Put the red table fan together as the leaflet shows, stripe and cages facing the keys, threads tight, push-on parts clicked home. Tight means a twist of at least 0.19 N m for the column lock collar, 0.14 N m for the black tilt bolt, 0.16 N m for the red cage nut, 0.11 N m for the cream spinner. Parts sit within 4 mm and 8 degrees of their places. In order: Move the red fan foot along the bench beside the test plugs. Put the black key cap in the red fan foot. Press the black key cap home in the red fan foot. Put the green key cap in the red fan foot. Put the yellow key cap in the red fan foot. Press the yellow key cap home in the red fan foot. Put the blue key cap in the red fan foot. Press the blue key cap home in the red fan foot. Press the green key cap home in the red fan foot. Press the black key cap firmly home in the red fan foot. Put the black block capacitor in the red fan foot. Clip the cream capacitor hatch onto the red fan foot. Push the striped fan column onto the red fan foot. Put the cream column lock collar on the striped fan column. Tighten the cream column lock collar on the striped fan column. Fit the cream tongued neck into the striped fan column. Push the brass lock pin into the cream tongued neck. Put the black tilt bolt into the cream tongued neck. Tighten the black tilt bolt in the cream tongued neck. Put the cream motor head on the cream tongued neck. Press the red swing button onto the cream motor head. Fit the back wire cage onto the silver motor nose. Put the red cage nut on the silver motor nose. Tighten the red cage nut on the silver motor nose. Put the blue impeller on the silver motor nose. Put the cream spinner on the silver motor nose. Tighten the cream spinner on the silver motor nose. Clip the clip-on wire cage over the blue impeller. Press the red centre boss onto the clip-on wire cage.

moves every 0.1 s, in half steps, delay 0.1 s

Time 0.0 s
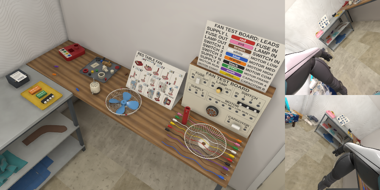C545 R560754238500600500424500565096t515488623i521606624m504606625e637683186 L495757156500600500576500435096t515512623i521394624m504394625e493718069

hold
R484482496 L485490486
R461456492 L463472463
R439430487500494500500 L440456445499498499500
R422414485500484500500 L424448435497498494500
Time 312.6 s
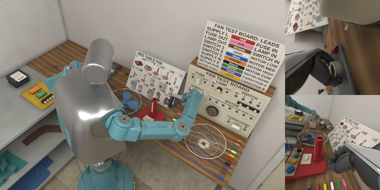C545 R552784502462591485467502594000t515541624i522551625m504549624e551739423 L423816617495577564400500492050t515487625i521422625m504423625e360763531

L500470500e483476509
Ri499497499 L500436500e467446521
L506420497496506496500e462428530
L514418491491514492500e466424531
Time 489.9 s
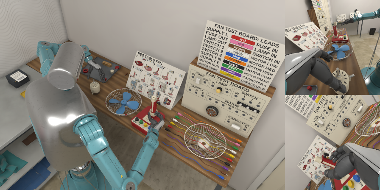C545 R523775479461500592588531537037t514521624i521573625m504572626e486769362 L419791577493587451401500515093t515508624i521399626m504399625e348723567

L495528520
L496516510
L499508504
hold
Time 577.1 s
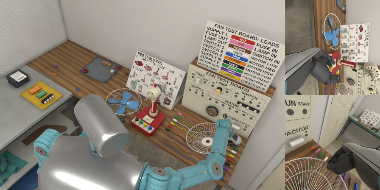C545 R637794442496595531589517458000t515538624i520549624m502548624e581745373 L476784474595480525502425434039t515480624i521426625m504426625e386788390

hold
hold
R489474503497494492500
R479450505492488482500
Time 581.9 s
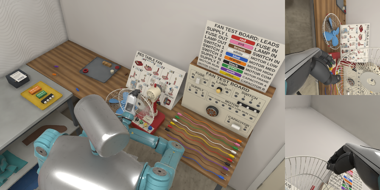C545 R499724474539516591511401513000t516539624i521550625m508548625e544757402 L476784474595480525502425434039t515480624i521426625m504426625e386788390

hold
R500500500
hold
hold
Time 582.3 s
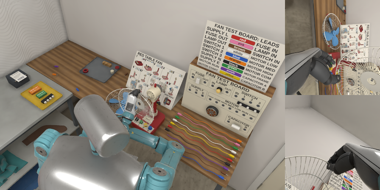C545 R499724474539516591511401513000t516539624i521550625m508548625e545757402 L476784474595480525502425434039t515480624i521426625m504426625e386788390

R514496505 L509500517
R530492511 L517500532499498501500
R532494518 L523500540
R526496522 L522500542499500501500
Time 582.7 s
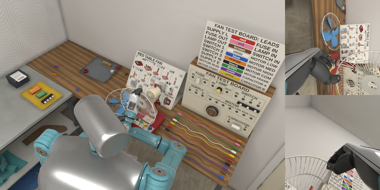C545 R504723477539516591511401513000t516539624i521550625m508548625e548756401 L479784480595481526502425434039t515480624i521426625m504426625e390789395

R521498525e516486501 L520500540499500501500
R521498525t503529486m497490494 L520502537497498503500
R521498525 L521502539e521496539
R521500525 L521500539499500501500e519494542
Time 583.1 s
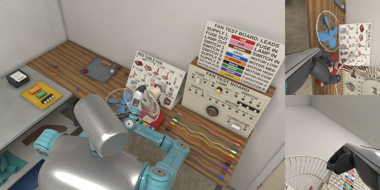C545 R508723482539516591511401513000t516539624i521550625m508548625e550754401 L484785488595482526504424435039t515480624i521426625m504426625e395788403

R519500523 L516500536499500501500e520494535
R515500519 L514502529e520494526
R510498512 L511500518499500501500e513496518
R505498507 L506500511e507498510
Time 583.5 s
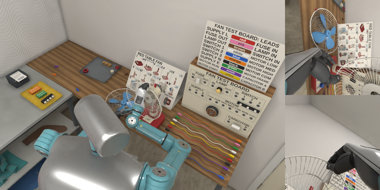C545 R512723486539516590511401513000t516539624i521550625m508548625e552752401 L487785495595483526504423436039t515480624i521426625m504426625e399787409

R503500503m497489493 Le504500504
hold
hold
Rm499490494
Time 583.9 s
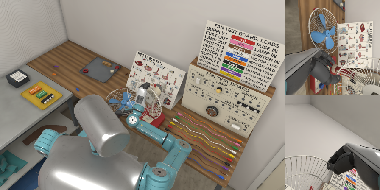C545 R512723487539516591511401513000t516539624i521550625m506548625e552752401 L487785495595483526504423436039t515480624i521426625m504426625e399787410

hold
Rm500492496
Rm502495498
hold
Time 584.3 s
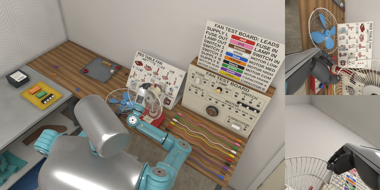C545 R512723487539516591511401513000t515539624i521550625m502548625e552752401 L487785495595483526504423436039t515480624i521426625m504426625e399787410

Rm502494496 L504500501
L519498506499504501500
Rm502492495 L532494510497508503500
L533494511499508501500
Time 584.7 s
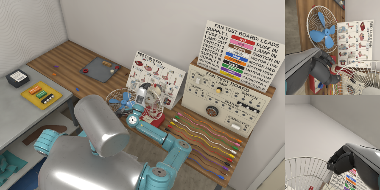C545 R512723487539516591511401513000t515539624i521550625m504549625e552752401 L491784496596484524503423436039t515480624i521426625m504426625e402786413

L529496507e510488528
L517496505e502492518
Rm500490495
L500500500
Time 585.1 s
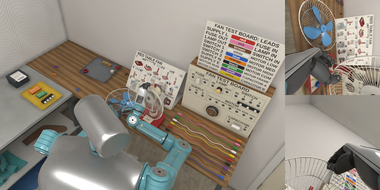C545 R512723487539516591511401513000t515539624i521550625m503549625e552752401 L495784497596485522502423437039t515480624i521426625m504426625e403785417

Rm501492496 Lt500497500i500502500m500502500
Rm503494496 Lt500495500i500504500m500504500
Li500504500m500504500
Lt500496500i500504500m500504500
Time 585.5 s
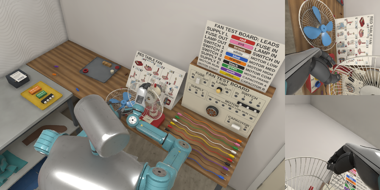C545 R512723487539516591511401513000t515539624i521550625m504549625e552752401 L495784497596485522502423437032t515476624i521429625m504429625e403785417

Rm500490495 Lt500497500i500504500m500504500
Lt500497500i500504500m500504500
Lt500497500i500504500m500504500
Rm503494496 Lt500497500i500504500m500504500
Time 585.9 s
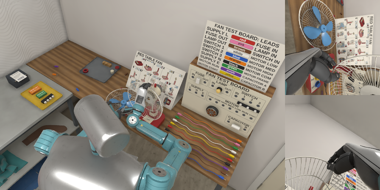C545 R512723487539516591511401513000t515539624i521550625m502548625e552752401 L495784497596485522502423437023t515473624i521434625m504434625e403785417

Lt500496500i500504500m500504500
Lt500496500i500504500m500504500
Rt503528487m501490495 Lt500496500i500504500m500504500
Lt500496500i500504500m500505500
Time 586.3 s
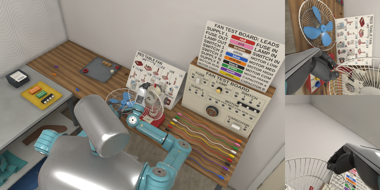C545 R512723487539516591511401513000t515540624i521550625m505549625e552752401 L495784497596485522502423437014t515468624i521439625m504439625e403785417

Lt500496500i500504500m500505500
Rm499489494 Lt500496500i500505500m500505500
Lt500496500i500505500m500505500
Lt500496500i500505500m500505500
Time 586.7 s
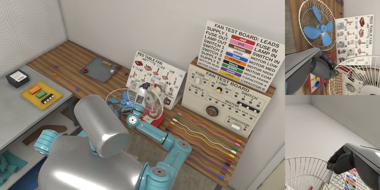C545 R512723487539516591511401513000t516539624i521550625m507549625e552752401 L495784497596485522502423437004t515464624i521444625m504445625e403785417

Lt499500500i500505500m500504500
Lt500494498i499503499m500501499
Lt502483493i499509495m500504497
Rt503528486m498488493 Lt503472487i499515492m501508495
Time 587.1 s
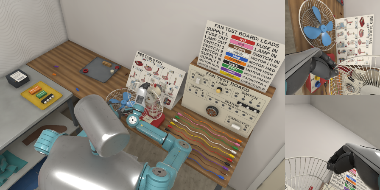C545 R512723487539516591511401513000t516539624i521550625m507549625e552752401 L495784497596484522502423437000t515462624i521448625m504447625e403785417

Lt503472486i499516491m501509495
Lt503472487i496516492m501509495
hold
R500498500
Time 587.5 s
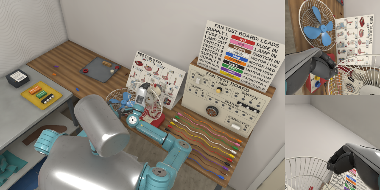C545 R512723487539516591511401513000t516539624i521550625m506548625e552752401 L495784497596485522502423437000t516461624i521449624m505448624e403785417

hold
R500498500501500499500
R499498499503500497500 L503500506501500499500
R499498499505498494500 L506500511504498496500
R499498501507498495500 L508500512505498494500
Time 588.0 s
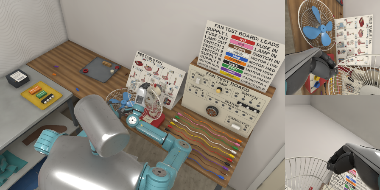C545 R512723487539514591508401511000t516539624i521550625m506548625e552752401 L496783499596483522502424435000t516460624i521449624m505448624e404785417

R499498501506498497500 L506500511505498494500e499496510
R497498500503498497500 Le492494512
R499498499503498497500 L500500503
L501500501501500499500
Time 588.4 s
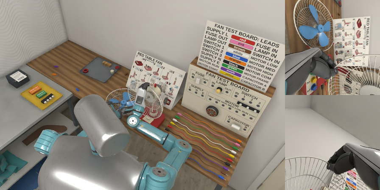C545 R511722487538510592506401508000t516539624i521550625m506548625e553752400 L497783500595480523500425434000t516460624i521449624m505448624e403784419

hold
hold
R500498500
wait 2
R500500503 L500502503
R502500504 L500502506
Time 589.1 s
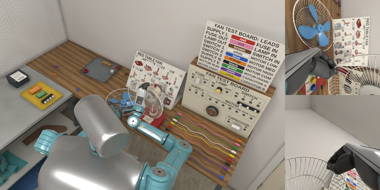C545 R511722487538510592506401508000t516539624i521550625m506548625e553752400 L497783500595480523500426433000t516461624i521449624m505448624e404784419

R503498506 L500502506
R504498504 L503500506
R504498504 L504500504
R504498504 L504500504e499496507
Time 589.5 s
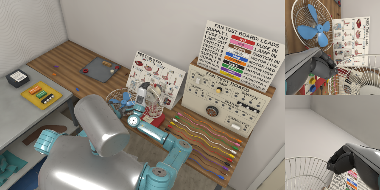C545 R512722488538510592506400508000t516539624i521550625m506548625e553752401 L497783502595479523500426433000t516461624i521449624m505448624e404783420

Le498496509
R501500501 L500502503
hold
hold
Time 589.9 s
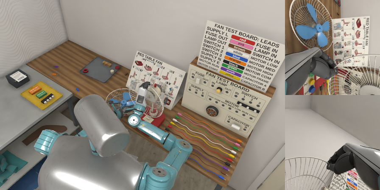C545 R512722489538510592506400508000t516539624i521550625m506548625e553752401 L498783502595479523500426433000t516461624i521449624m505448624e404783421

R500498500
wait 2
R503498503 L503500503
R507498507 L506500508
R509498508 L507500510
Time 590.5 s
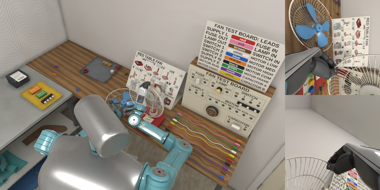C545 R513722490538510592506400508000t516539624i521550625m506548625e553752401 L499783503595480523500426433000t516461624i521449624m505448624e405782422

R507498510 L506500508
L504500504
R501498501
L501502501
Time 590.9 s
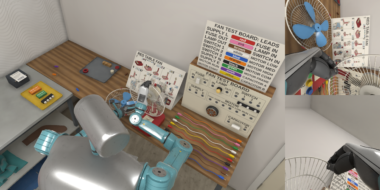C545 R514722491538510592506400508000t516539624i521550625m506548625e553751401 L500783504595480523500426433000t516461624i521449624m505448624e406782423

R501500501t504529486i498483491
hold
Lt503472486i498515493
Ri497485493
hold
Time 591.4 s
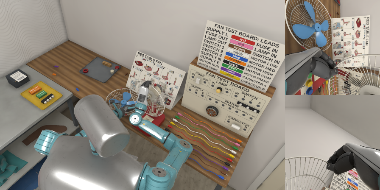C545 R514722491538510592506400508000t517539624i522549625m506548625e553751401 L500783504595480523500425433000t516461624i524449624m505448624e406782423

R500498500 Li495513493
Ri496487494m499489493
hold
R500498503i495489495m500490494 L500496503
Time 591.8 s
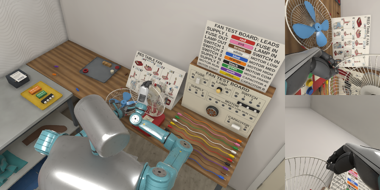C545 R514722491538510592506401508000t517539624i525549625m504547625e553751401 L500784504595480523500425434000t517461624i527450624m505448624e406782423

Rm501494496
R500498503i495487494m501497498 L500498506
Ri498482491
Rt504528487i499479489m501493496
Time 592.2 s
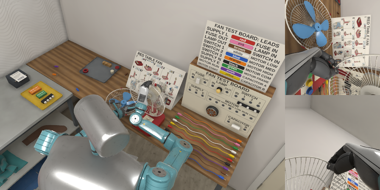C545 R514723491538510592506401508000t516539624i518550625m503548625e553751401 L500784504595480523500425434000t517461624i527450624m505449624e406782423

Ri501477488m501494497 Lt503471485i493513493
R503498500i499481490m501494497
Ri498483492m501494497
hold
Ri498482491
Li492514493
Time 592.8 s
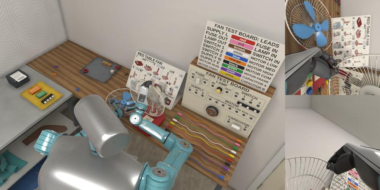C545 R514722491538510592506400508000t517539624i522550625m504548625e553751401 L500784504595480523500425434000t518461624i527450624m505449624e406781423

R500498500 L499496501
R499498499t501522491i498487494m500495497 L499496499t502477490m500506497
Rt500508497i499496498m500498499 Lt500492497i496504498m500502499
Rt500499500i499501500m500501500 Lt500501500i500499500m500499500
Ri500501500m500502500 Lt500501500m500499500
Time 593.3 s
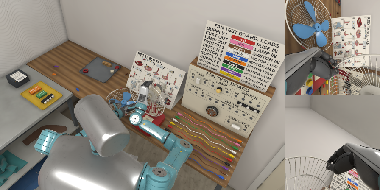C545 R514722491538510592506400508000t517537624i522551625m504548625e553751401 L500784504595480523500425434000t518462624i527449624m505448624e406782423

Rt500499500i500502500m500502500 Lt500502500i501499500m500498500
Rt500499499i500503500m500503500 Lt500502500i501498500m500498500
Rt500496499i499507500m500507500 Lt499506500i501493500m500493500
Rt499489499i499513500m500515500 Lt498511500i497485500m500486500
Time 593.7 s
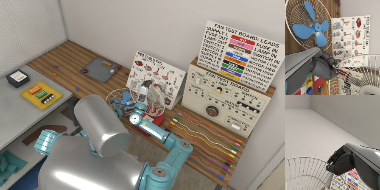C545 R514722491538510592506400508005t517534624i522554625m504552625e553751401 L500783504595479523500426433006t518466624i529445624m505444624e406782423

Rt499483500i500516500 Lt498512500i495482500m499485500
Rt499489500i500513500m500514500 L500502500i495488501m499490501
Rt499497500 Li497495501m499495501
Li497499501
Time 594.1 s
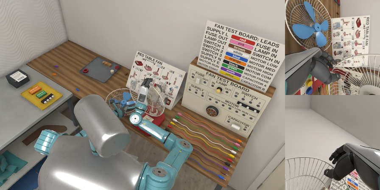C545 R514722491538510592506400508035t515521624i521570625m504569625e553751401 L500783504595479523500426433033t516477624i523428625m504429625e406782423

Rt500502501m500502501
hold
hold
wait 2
R489498474 L473506494
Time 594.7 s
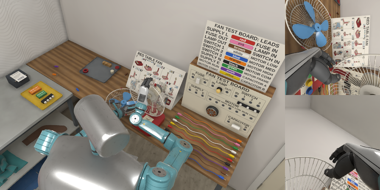C545 R514722491538510592506400508034t515522625i521571625m504571626e553751401 L500783504595479523500426433034t516478624i521428626m504429625e406782423

R481494450e507506493 L447510487501500501500t499503501i500497500m500497500
R479492449493500499500e512500492 L434512486505504507500t499509501i500492500m500491500
R488488459483498498500 L432508492508510515500t500509500i500492500m500491500
R500484476467494497500 L421504498512520525500
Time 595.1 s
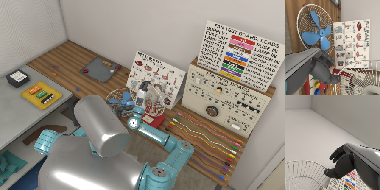C545 R511721481537515592505401514034t515523625i521571625m504571626e556752399 L487785502597484519502428431048t515485625i521422626m504421625e392781422

R511476485453492495500 L409500501519530536500
R517470491446490494500e536446506 L397496509524536541500
R522468493443488494500e536432508 L387494513526540546500i500499500
R531464493440484497500e536424506 L382494519527542547500
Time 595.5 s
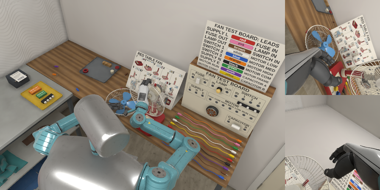C545 R514716478532547582499413550034t515523625i521571625m504571626e562741400 L466786502599512495503441419053t515487624i521420626m504419625e368761433

R536462490438482500500e533418503 L385492519530544544500
R541460488439482501500 L390492516533546541500
R540458486446482502500 L394492514533546541500
R535464486461484505500 L396494516534546540500
